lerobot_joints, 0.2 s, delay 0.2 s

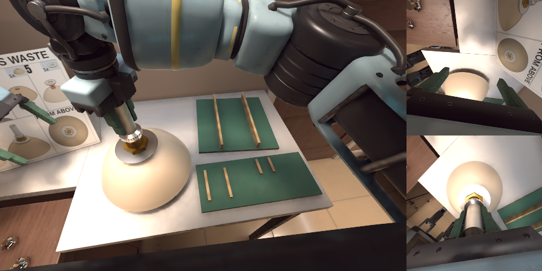R joints 126 -10 -82 72 -82 98 -165, 447 130 217, -1 0 -100, 93 -37 -1, 33. L joints 102 70 -68 97 107 -92 110, 481 374 149, -3 -37 -93, 99 -13 2, 110. Torso joints 411. Base. Head -6 52. Camera 186 -8 481, 62 -6 -78, -10 -99 0
{"right_j1.pos": 126.4, "right_j2.pos": -9.6, "right_j3.pos": -82.4, "right_j4.pos": 71.8, "right_j5.pos": -81.8, "right_j6.pos": 98.5, "right_j7.pos": -165.4, "right_grip.pos": 30, "left_j1.pos": 102.4, "left_j2.pos": 70.0, "left_j3.pos": -67.6, "left_j4.pos": 96.9, "left_j5.pos": 106.7, "left_j6.pos": -91.7, "left_j7.pos": 110.1, "left_grip.pos": 100, "t1.pos": 411.2, "forward.pos": 0.0, "left.pos": 0.0, "turn_left.pos": 0.0, "pan.pos": -5.9, "tilt.pos": 51.6}

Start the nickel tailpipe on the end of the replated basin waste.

{"right_j1.pos": 125.4, "right_j2.pos": -9.3, "right_j3.pos": -83.0, "right_j4.pos": 72.5, "right_j5.pos": -82.5, "right_j6.pos": 97.7, "right_j7.pos": -165.5, "right_grip.pos": 21, "left_j1.pos": 102.5, "left_j2.pos": 69.9, "left_j3.pos": -67.6, "left_j4.pos": 96.8, "left_j5.pos": 106.7, "left_j6.pos": -91.7, "left_j7.pos": 110.1, "left_grip.pos": 100, "t1.pos": 411.2, "forward.pos": 0.0, "left.pos": 0.0, "turn_left.pos": 0.0, "pan.pos": -6.0, "tilt.pos": 51.5}
